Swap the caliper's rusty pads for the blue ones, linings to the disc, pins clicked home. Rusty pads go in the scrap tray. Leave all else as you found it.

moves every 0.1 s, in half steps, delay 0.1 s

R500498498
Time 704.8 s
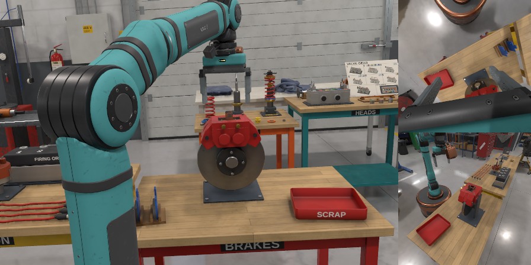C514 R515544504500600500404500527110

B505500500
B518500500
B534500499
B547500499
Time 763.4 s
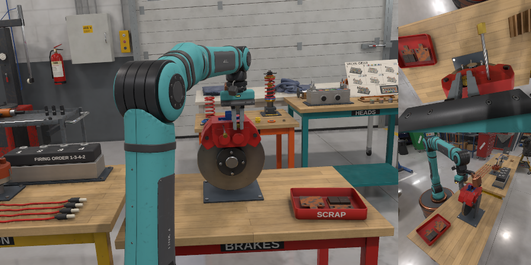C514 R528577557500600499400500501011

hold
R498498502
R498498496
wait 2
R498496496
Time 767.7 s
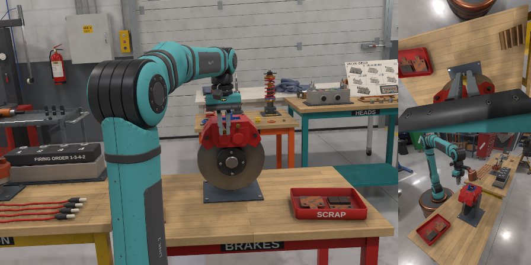C514 R515577543500600499400500502011

R499500575
R500500563
R498498551
R499498538
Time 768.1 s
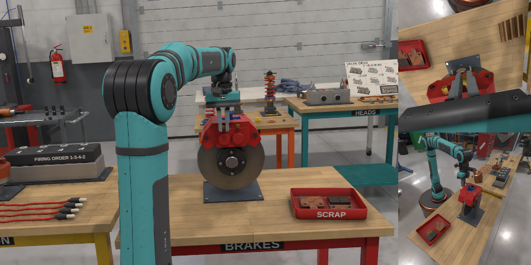C514 R515577554500600499400500502011

hold
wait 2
R499498504
R498498496
hold
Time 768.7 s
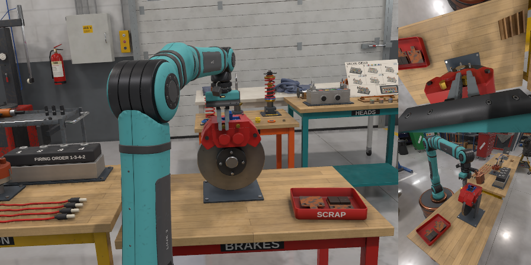C514 R515577557500600498400500502011

R498498496
hold
hold
R498498496502498500518
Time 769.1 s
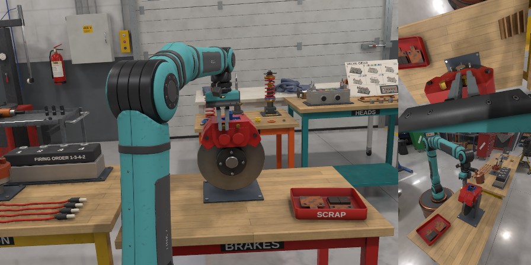C514 R515577557500600499400500502011

hold
hold
hold
R500486498
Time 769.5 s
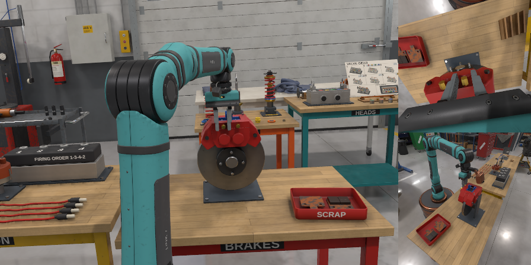C514 R515577557500600500400500501029

R500468498
R499442496500500500520
R499420492
R500402484
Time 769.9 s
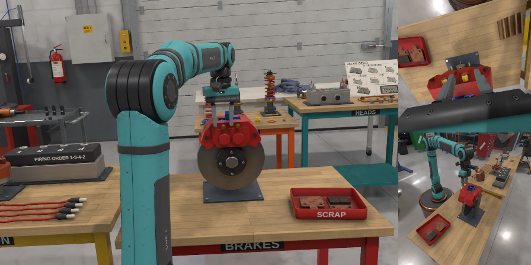C514 R515571557500600500400500501050

R499392476
R498398472
R499418476
R498444484
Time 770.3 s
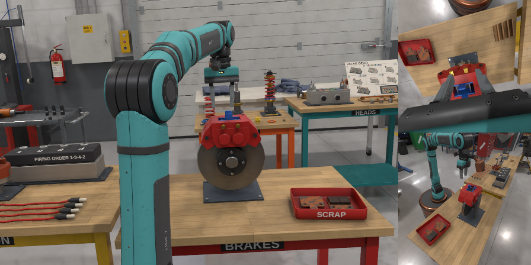C514 R515554553500600500400500501049

R499470490
hold
hold
hold
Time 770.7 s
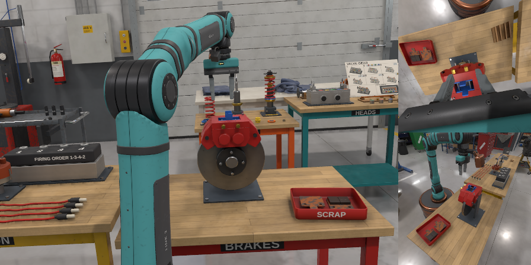C514 R515549552500600500400500501049

hold
hold
hold
hold
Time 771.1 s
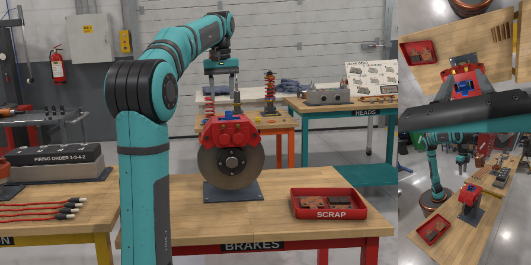C514 R515549552500600500400500501049

hold
hold
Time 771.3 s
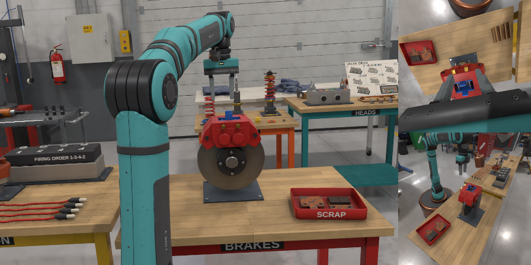C514 R515549552500600500400500501049

R500496498
done
